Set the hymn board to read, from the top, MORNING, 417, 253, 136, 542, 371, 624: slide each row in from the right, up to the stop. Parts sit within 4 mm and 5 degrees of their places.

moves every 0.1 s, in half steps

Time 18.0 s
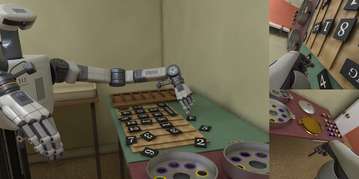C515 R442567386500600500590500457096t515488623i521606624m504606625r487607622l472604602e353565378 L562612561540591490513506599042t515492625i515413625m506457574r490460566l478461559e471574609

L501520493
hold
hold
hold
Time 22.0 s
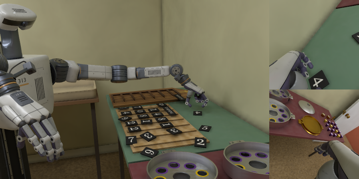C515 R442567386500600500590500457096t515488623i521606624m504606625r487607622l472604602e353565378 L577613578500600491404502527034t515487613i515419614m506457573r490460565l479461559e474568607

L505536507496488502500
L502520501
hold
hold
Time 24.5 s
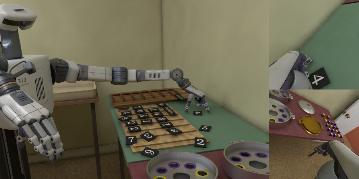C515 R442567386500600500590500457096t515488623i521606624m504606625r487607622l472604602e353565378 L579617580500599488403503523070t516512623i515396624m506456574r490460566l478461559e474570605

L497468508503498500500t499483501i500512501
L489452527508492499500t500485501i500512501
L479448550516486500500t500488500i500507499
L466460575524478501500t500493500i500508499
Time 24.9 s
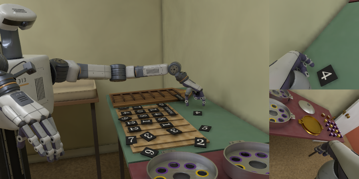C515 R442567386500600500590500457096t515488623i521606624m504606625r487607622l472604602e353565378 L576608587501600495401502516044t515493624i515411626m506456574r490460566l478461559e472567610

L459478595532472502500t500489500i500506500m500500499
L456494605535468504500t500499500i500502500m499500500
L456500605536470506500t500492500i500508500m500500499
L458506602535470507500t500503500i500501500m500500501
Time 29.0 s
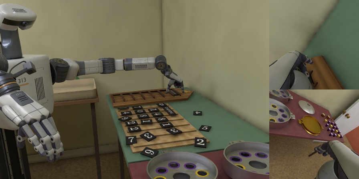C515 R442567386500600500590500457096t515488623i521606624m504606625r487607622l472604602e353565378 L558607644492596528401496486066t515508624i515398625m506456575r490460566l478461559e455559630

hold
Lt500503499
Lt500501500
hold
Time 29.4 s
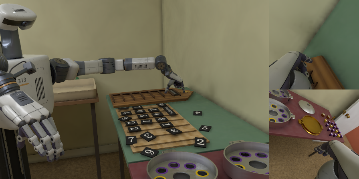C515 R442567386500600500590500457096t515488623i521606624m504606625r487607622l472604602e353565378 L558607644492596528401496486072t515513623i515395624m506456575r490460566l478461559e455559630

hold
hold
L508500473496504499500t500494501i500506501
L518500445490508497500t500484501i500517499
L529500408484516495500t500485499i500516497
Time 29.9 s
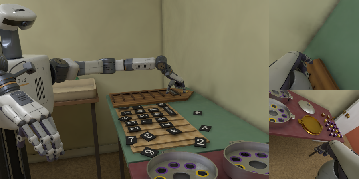C515 R442567386500600500590500457096t515488623i521606624m504606625r487607622l472604602e353565378 L560607639494597525401496489060t515505624i515403625m506456575r490460566l478461559e456559630

L536498386478520496500t500488494i500514489e529504477
L543498368475522496500t500492492i500505492e537510466
L544498369475520496500t500496494i500503494e539514460
L543500368475522496500t500496495i500500499
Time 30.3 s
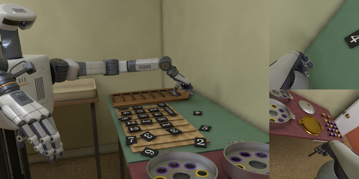C515 R442567386500600500590500457096t515488623i521606624m504606625r487607622l472604602e353565378 L568607614499599511400499503039t515491617i515417615m506456575r490460566l478461559e463561623

L542500372476522499500t500496499i500504499m500500499
L541504377476520499500t499499497i500500499
L539514386477518500500t500500498i500499500
L532532408483514499500i500498500
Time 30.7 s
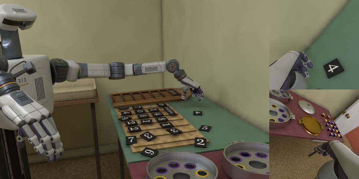C515 R442567386500600500590500457096t515488623i521606624m504606625r487607622l472604602e353565378 L576608589500600494401501517036t515489614i515418614m506456574r490460566l478461559e472565612

L521546435487510500500
L510548467493506499500
L504538488
L501522498
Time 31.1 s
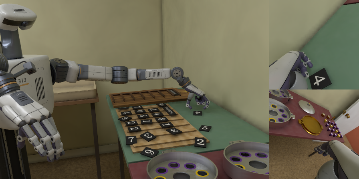C515 R442567386500600500590500457096t515488623i521606624m504606625r487607622l472604602e353565378 L579616580500599488403503522037t515489613i515417614m506456574r490460566l478461559e475570605

hold
hold
hold
hold
hold
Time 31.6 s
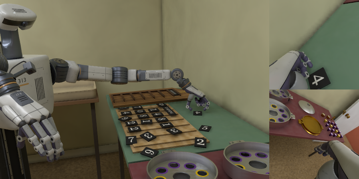C515 R442567386500600500590500457096t515488623i521606624m504606625r487607622l472604602e353565378 L579617580500599488402503522037t515489613i515417614m506456574r490460566l478461559e475570605

L499518502t501495494i501505494
L499534502
L500534500t501496495i501504495
L500520500t500496498i500504498
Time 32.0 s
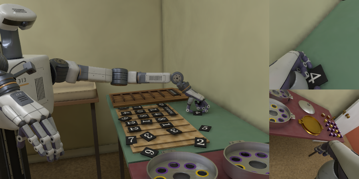C515 R442567386500600500590500457096t515488623i521606624m504606625r487607622l472604602e353565378 L579623580500599488403503522029t516484607i516423608m506456574r490460566l478461559e475572605

L500508500t500496499
L498506499t500495499i500505500
Lt500499500i500501500
Lt500498499i500503499m500500499r500500499l501500499
Lt501497499m500500497r500500497l501500497
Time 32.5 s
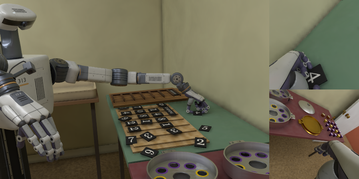C515 R442567386500600500590500457096t515488623i521606624m504606625r487607622l472604602e353565378 L579623580500599488402503522026t516482607i516425607m506456574r490460566l479461559e474572604

L500502500t501496499i501504499
L500494500m500500497r500500497l500500497
L502486501m500500497r500500497l500500498
L502478501m500500497l500500498
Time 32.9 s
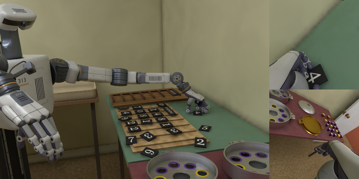C515 R442567386500600500590500457096t515488623i521606624m504606625r487607622l472604602e353565378 L579622580500599488403503522025t517481606i517425607m506456570r490460562l479461556e474572605

L500472503i500504499m500500497r500500497l501499498
L498458506500496500500
L496446512500490500500m500500497r500499498l500499498e493472522
L488444529500474500500
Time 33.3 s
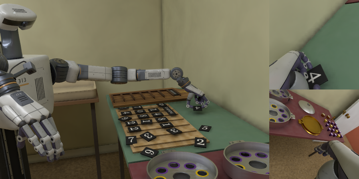C515 R442567386500600500590500457096t515488623i521606624m504606625r487607622l472604602e353565378 L578615581500599488402503519025t517481606i516425607m506456566r491460559l479460553e474569607

L479448550502458501500
L472464565500446503500t499497499m500499499r499499499l500499499
L470480571499440502500
L470494571500436500500
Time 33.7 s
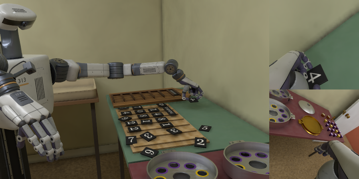C515 R442567386500600500590500457096t515488623i521606624m504606625r487607622l472604602e353565378 L574607593503599489401502486025t516481606i516425607m506456564r490458558l478459552e468564617

L470500571500436500500
L469500572499436502500
L469500572499436502500
L470500573500436503500
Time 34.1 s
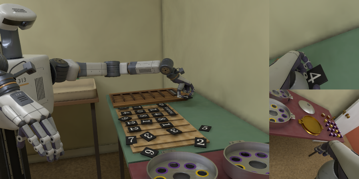C515 R442567386500600500590500457096t515488623i521606624m504606625r487607622l472604602e353565378 L568607607507599491417502445026t516481606i516425607m506455564r490458558l478459552e463563623

L472502572500436503500
L472500572500438500500
L469500572500436500500
L469500572500436500500e505496497
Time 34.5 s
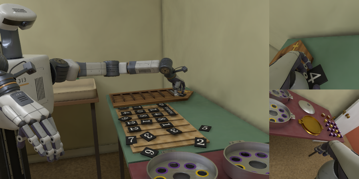C515 R442567386500600500590500457096t515488623i521606624m504606625r487607622l472604602e353565378 L562607622510599495448501415026t516481606i516425607m506455564r490458558l478459552e462562624

L470500571500436503500e511496489
L472502572500436503500e515498484
L472506572499438502500e519500482
L472518567500442500500
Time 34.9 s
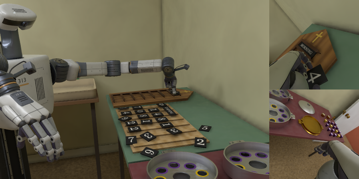C515 R442567386500600500590500457096t515488623i521606624m504606625r487607622l472604602e353565378 L556607636510599499489500401026t516481606i516425607m506455564r490458558l478459552e465562621

L475530561500446500500
L481542544502460501500
L489548527502476501500
L496542512502490501500
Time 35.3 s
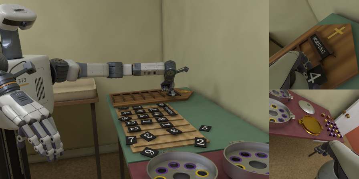C515 R442567386500600500590500457096t515488623i521606624m504606625r487607622l472604602e353565378 L552615646510599502518500402025t516481606i516425607m506455564r490458558l478459552e468564617

L498530506500496500500
L500516500
hold
hold
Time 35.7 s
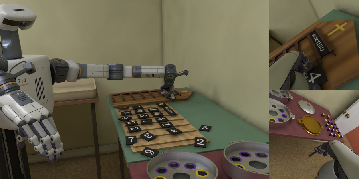C515 R442567386500600500590500457096t515488623i521606624m504606625r487607622l472604602e353565378 L552619646510599502520500402026t516481606i516425607m506455564r490458558l478459552e468566616

hold
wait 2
L499500502500502500500t500498500i500502500
L498498503500504500500t500501500i500501500
L499496504t499502501i500498500
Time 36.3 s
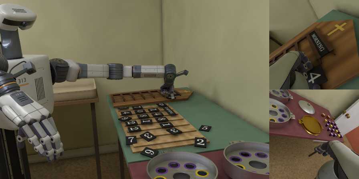C515 R442567386500600500590500457096t515488623i521606624m504606625r487607622l472604602e353565378 L551618647510599502518501402026t516481607i516425608m506455564r490458558l478459552e468566617

L500490503t499504502i499495502
L500480500t499505504i499493505m500501502r500500502l500501502
L500472500t499505504m500501505r500502503l500502503
L499466502m500501507r500501506l500501502
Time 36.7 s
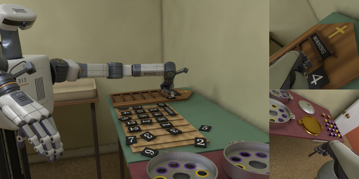C515 R442567386500600500590500457096t515488623i521606624m504606625r487607622l472604602e353565378 L551614647510599502518501402035t515487611i515418612m506457568r490460560l478460554e467565618

L500468500m500500506l501502503
L500480500m500500505r500500504l501502503
L501492498
Lr500500502l500500502
L500500500
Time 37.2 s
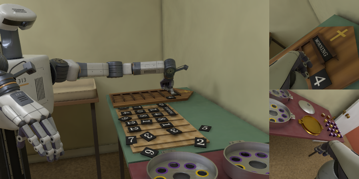C515 R442567386500600500590500457096t515488623i521606624m504606625r487607622l472604602e353565378 L551611647510599502518500402035t515488611i515418612m506457574r490460565l479462558e467563618

hold
Lt501501501i500499502
Lt501505506i499494507
Lt504513511i499485511l501500501
Lt500519510i500481508
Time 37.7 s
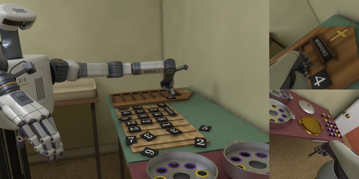C515 R442567386500600500590500457096t515488623i521606624m504606625r487607622l472604602e353565378 L551611647510599502518500402051t517497621i514405622m506457574r490460566l479462559e467563618

Lt498518505i501485503l500499501
Lt501511501
Lt500504500
Lt499501500
hold
